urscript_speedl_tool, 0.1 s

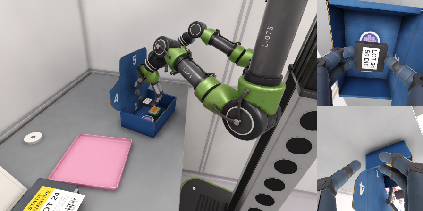R 81 359 919, -28 92 -28, 69 -1 -72, 30, tips 0 -24 146, 12 23 146, -12 23 146. L -23 397 672, 0 100 0, -91 0 42, 46, tips 0 32 145, 12 -32 146, -12 -32 146. Base. Camera 512, 3 53 85, 100 -6 0

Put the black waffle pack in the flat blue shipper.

speedl(in_tool([0.000, 0.000, 0.000, 0.00, 0.00, 0.00]), a=5) # right
rq_move(194) # right
set_thumb([0.000, 0.000, 0.000]) # right
set_index([0.000, 0.000, 0.000]) # right
set_middle([0.000, 0.000, 0.000]) # right
speedl(in_tool([-0.004, 0.001, 0.134, 0.00, 0.00, 0.00]), a=5) # left
rq_move(191) # left
set_thumb([0.000, 0.000, 0.000]) # left
set_index([0.000, 0.000, 0.000]) # left
set_middle([0.000, 0.000, 0.000]) # left
set_base([0.000, 0.000, 0.00])
